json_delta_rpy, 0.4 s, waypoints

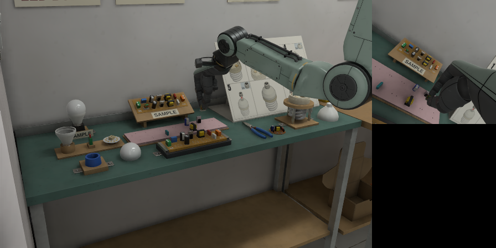R 425 -409 100, 3 -7 -100, 38 -92 8, 0, tips 19 46 149, 22 66 150, 8 54 76, -13 51 67. Base. Camera 482 715 472, 0 -93 -37, -100 0 1

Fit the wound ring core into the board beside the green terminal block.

{"arm": {"position": {"x": 61.5, "y": 132.3, "z": -2.1}, "rotation": {"roll": 0.0, "pitch": -0.3, "yaw": -0.6}, "thumb": {"thumb_x": 1.0, "thumb_y": 11.4, "thumb_z": -4.0}, "index": {"index_x": 1.8, "index_y": -11.0, "index_z": -3.9}, "middle": {"middle_x": 0.0, "middle_y": -0.8, "middle_z": 0.4}, "ring": {"ring_x": 0.0, "ring_y": 0.1, "ring_z": -0.1}}, "base": {"forward": 0.2, "left": 0.0, "turn_left": 0.0}}
